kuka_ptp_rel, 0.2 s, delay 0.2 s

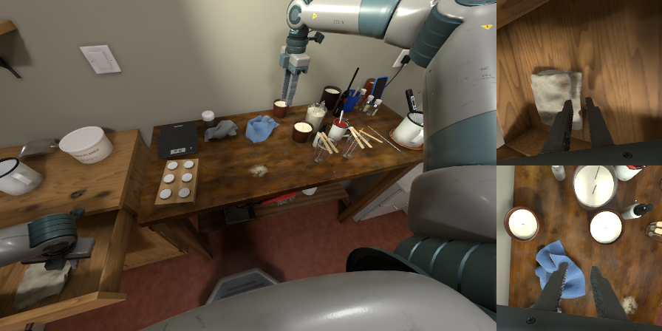R joints 114 38 -114 75 -70 86 -58, 707 -326 325, 0 0 -100, -100 0 0, 40. L joints 83 75 -121 132 48 -93 67, 365 524 50, 0 52 -86, 0 -86 -52, 22. Torso joints 704. Base. Head -14 50. Camera 130 -18 671, 62 -16 -77, -25 -97 0

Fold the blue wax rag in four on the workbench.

R: PTP_REL {A1 -0.05, A2 -0.06, A3 0.00, A4 -0.14, A5 0.02, A6 0.01, A7 -0.08}
L: PTP_REL {A1 4.45, A2 6.25, A3 4.80, A4 -0.61, A5 7.96, A6 0.76, A7 -9.64}
